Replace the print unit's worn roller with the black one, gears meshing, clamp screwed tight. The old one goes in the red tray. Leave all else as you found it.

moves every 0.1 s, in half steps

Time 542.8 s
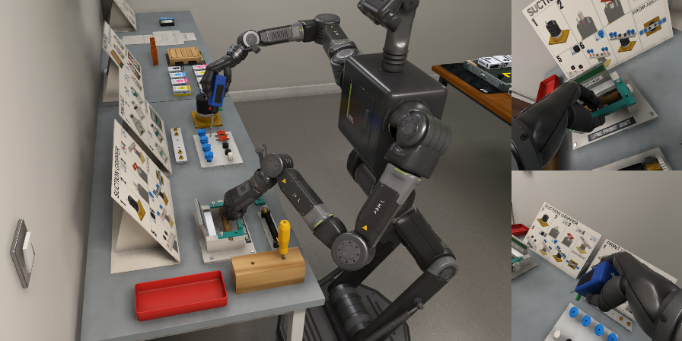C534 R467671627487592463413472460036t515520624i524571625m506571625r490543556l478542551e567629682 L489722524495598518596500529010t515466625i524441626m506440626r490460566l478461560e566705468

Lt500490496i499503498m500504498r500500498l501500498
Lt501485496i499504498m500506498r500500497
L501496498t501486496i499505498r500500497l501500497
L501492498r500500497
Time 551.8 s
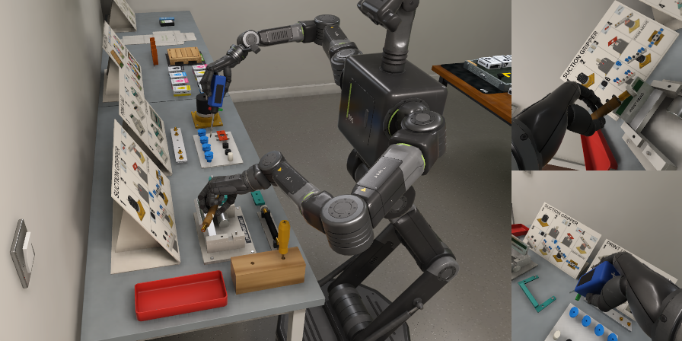C534 R467671627487592463413472460036t515520624i524571625m506571625r490543556l478542551e567630682 L474701500462592489591535479015t515469624i523439625m506438625r490458556l479459551e552653431

L477504428499540496500e552452451
L479506429499540496500e541448463
L479506430499540496500
L478504432500542494500
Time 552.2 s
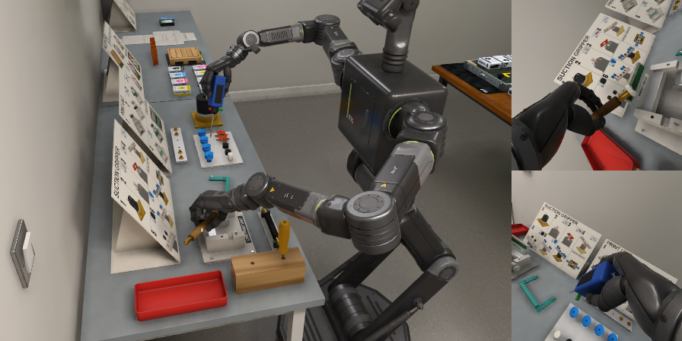C534 R467671627487592463413472460036t515520624i524571625m506571625r490543556l478542551e567631682 L469702487463593498583531454015t515469624i523439625m506438625r490457556l478458551e560643423

L482502442501536496500
L485498455501524498500
L491500473501516498500
L493498478500514500500
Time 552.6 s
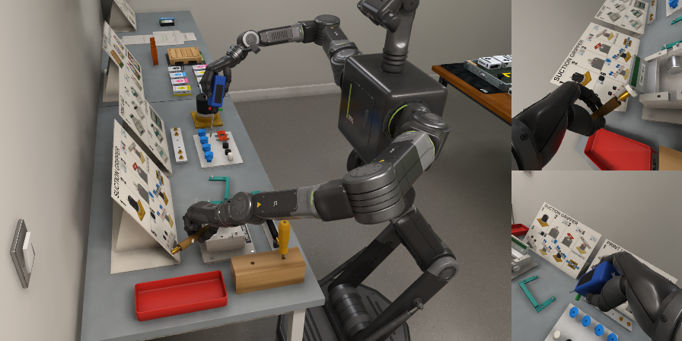C534 R467671627487592463413472460036t515520624i524571625m506571625r490543556l478542551e567631682 L466703478466594505573530439015t515469624i524439625m506438625r490457556l478458551e557626425

L491496473499512502500e470434536
L491496471498512499500e479466524
L489502464499520498500e480484520
L487510447497530495500e477506517
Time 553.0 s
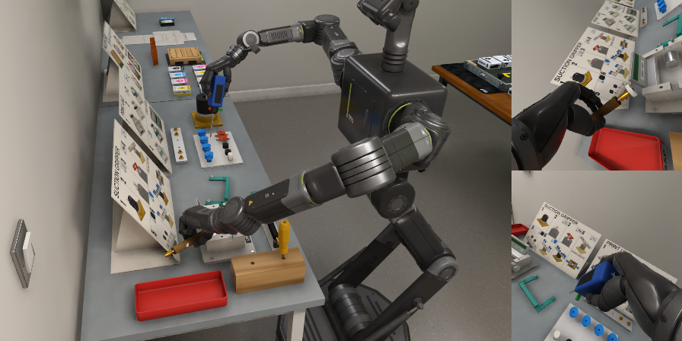C534 R467671627487592463413472460036t515520624i524571625m506571625r490543556l478542551e567630682 L464703473466594508567529431015t515469624i524439625m506438625r490457556l478458551e552618431

L482520435498538493500e468530519
L481540431498540493500e462562519
L483560444497534495500e466586518
L488580458499524498500e469608517
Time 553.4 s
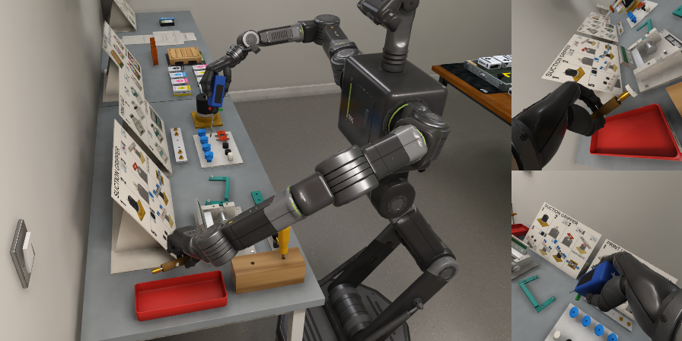C534 R467671627487592464413472460036t515520624i524571625m506571625r490543556l478542551e567630682 L460710461473595514548526416015t515469624i524439625m506438625r490457556l478458551e546628434

L494582474499514498500e484604514
L499566487e493580511
L502538494
L502516499
